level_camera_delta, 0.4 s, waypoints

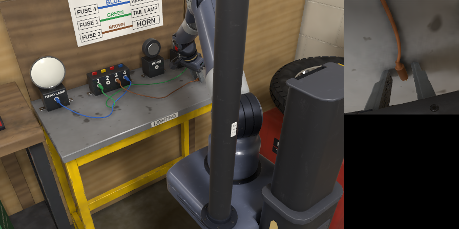R 89 676 1283, 29 92 26, -67 0 74, 32. Base. Camera 1541, -2 56 83, 100 4 0

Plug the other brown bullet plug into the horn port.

R500501500500500500468 B500500500
